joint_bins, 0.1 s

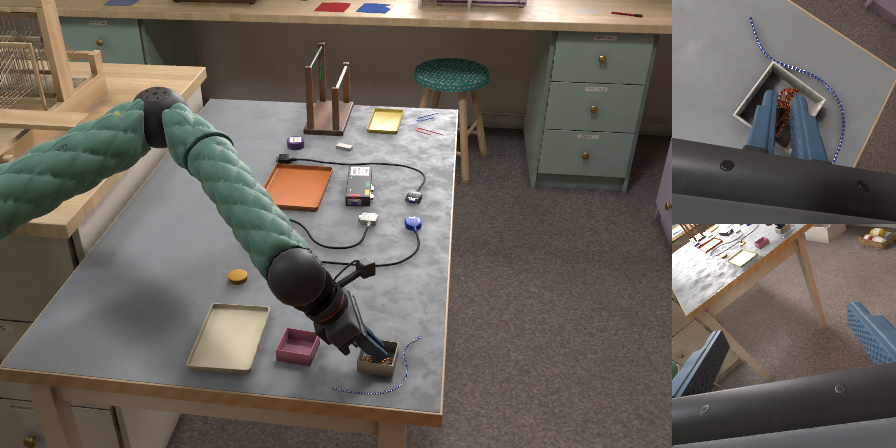R joints 43 25 -11 118 -76 87 -17, 651 -94 1019, -8 95 -30, 99 4 -14, 110. L joints 41 101 -49 113 57 -70 -100, 600 799 831, 34 50 -80, 83 -56 0, 14. Torso joints 463. Camera 1225 112 1653, -61 59 -53, 70 71 -2

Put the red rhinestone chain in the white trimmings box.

128 128 128 128 128 128 128 255 128 128 129 128 129 127 128 32 128
